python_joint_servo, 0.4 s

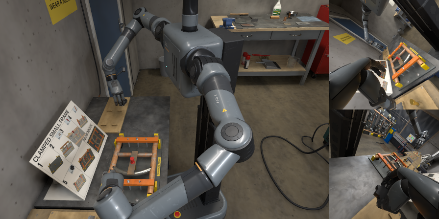R joints 34 95 -66 118 124 -47 -87, 360 -307 157, -3 -1 -100, -9 100 -1, 36, tips 16 21 123, 26 75 125, 6 72 125, -14 66 121. L joints 11 81 -32 77 -41 77 51, 464 382 248, 23 -25 -94, 19 96 -21, 80, tips 17 1 124, 28 -95 125, 6 -95 125, -17 -95 121. Torso joints 814. Base. Camera 403 847 912, -21 -77 -60, -96 29 -3
right.servo_j([0.587, 1.650, -1.155, 2.068, 2.166, -0.822, -1.512])
right.gripper.move(0.036)
right.move_thumb(0.016, 0.021, 0.123)
right.move_index(0.026, 0.075, 0.125)
right.move_middle(0.006, 0.072, 0.125)
right.move_ring(-0.014, 0.066, 0.121)
left.servo_j([0.189, 1.409, -0.561, 1.344, -0.711, 1.336, 0.894])
left.gripper.move(0.080)
left.move_thumb(0.017, 0.001, 0.124)
left.move_index(0.028, -0.095, 0.125)
left.move_middle(0.006, -0.095, 0.125)
left.move_ring(-0.017, -0.095, 0.121)
torso.move(0.814)
base.move(0.000, 0.000, 0.000)

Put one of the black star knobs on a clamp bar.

right.servo_j([0.690, 1.523, -1.216, 2.257, 1.919, -0.830, -1.280])
right.gripper.move(0.021)
right.move_thumb(0.022, 0.059, 0.109)
right.move_index(0.024, 0.048, 0.117)
right.move_middle(0.006, 0.058, 0.120)
left.servo_j([0.191, 1.407, -0.562, 1.341, -0.712, 1.337, 0.893])
left.move_thumb(0.017, 0.001, 0.123)
